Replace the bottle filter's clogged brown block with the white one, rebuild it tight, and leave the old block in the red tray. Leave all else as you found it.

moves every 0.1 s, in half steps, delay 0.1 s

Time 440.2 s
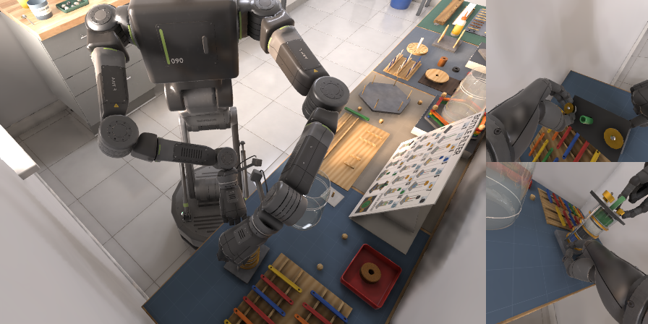C553 R492721357505598481523480405000t532578595i529610621m506540564r490537559l478537554e413644382 L492681318500600500597500522018t515469624i524436625m506437625r490459557l478459551e540627391

L497498503500528500500m500508497r500498499
L499498504
hold
hold
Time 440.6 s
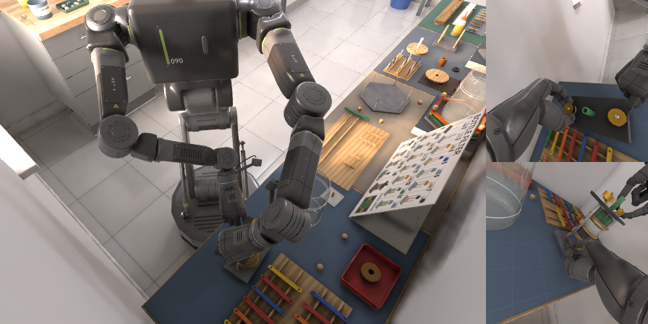C553 R492721357505598481523480405000t532578595i529610621m506540564r490537559l478537554e413644382 L491681319499600500600501503018t514470624i524437625m506437625r490457556l478459551e536626389

Li499506498
Lt501493498i499503499m500504498
L501498502499492498500t500501500i500499500m500500501
L501500502499462498500m500499500
Ri499491503 L501500502501428498500t500501500i500498500m500498500
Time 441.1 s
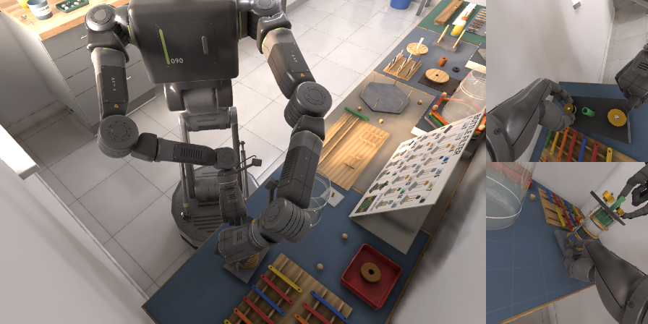C553 R492721357505598481523480405000t532578595i529610621m506540564r490537559l478537554e413644382 L491681319500600500600500506020t513471624i524436625m506436626r490457556l478459551e539627391

L501498502500412500500t500502500i500498500m500498499
L501498502498416501500t500503500i500497500m500497499e568482531
L499498502498418501500i500497500
L498498501499422502500
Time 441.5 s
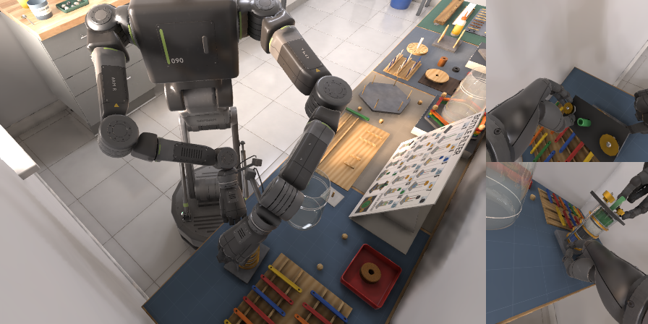C553 R492721357505598481523480405000t532578595i529610621m506540564r490537559l478537554e413644382 L492682319501600500577500564026t513474624i524432625m506432625r490457556l478459551e553624397

L496496501499422502500e515486506
L496496501500422500500t501501500r500502502l500501501
L498498501500416500500r500501504l500501503
L498498499500410500500m500499500r500502507l501502507
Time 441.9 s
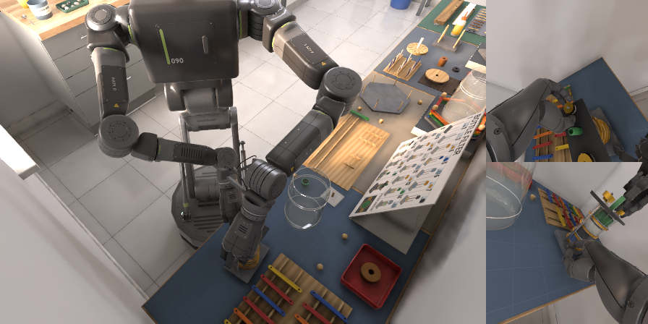C553 R492721357505598481523480405000t532578595i529610621m506540564r490537559l478537554e413644382 L492682319500600500532500595028t514475624i524431625m506432625r490458557l478459552e555622397

L498498499498404499500
L496498499498396499500t501501501l500501503
L496496499500390500500r500500502l500500502e423508464
L498496499500386500500r500500502l500500502
